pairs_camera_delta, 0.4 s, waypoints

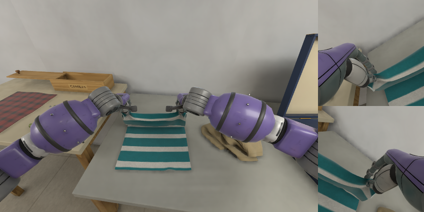R 98 28 603, 0 62 78, 0 -78 62, 0, tips 16 45 122, 25 57 125, 4 58 125, -13 51 122. L -144 28 604, 0 63 78, 0 78 -63, 0, tips 16 -43 123, 22 -57 126, 3 -55 125, -12 -49 122. Base. Head 0 36. Camera 533, 0 -81 -59

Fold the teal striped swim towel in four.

R: position x=-1 y=+36 z=-14 rotation rx=-4.0 ry=+0.0 rz=+0.0 thumb thumb_x=+4 thumb_y=+26 thumb_z=-14 index index_x=-5 index_y=-18 index_z=-8 middle middle_x=+1 middle_y=-10 middle_z=-5 ring ring_x=+0 ring_y=+0 ring_z=+0 | L: position x=-1 y=+35 z=-14 rotation rx=-4.0 ry=+0.0 rz=+0.0 thumb thumb_x=+3 thumb_y=-29 thumb_z=-15 index index_x=-3 index_y=+23 index_z=-10 middle middle_x=+1 middle_y=+10 middle_z=-5 ring ring_x=+0 ring_y=+1 ring_z=+0 | head pan=+0.0 tilt=+0.1
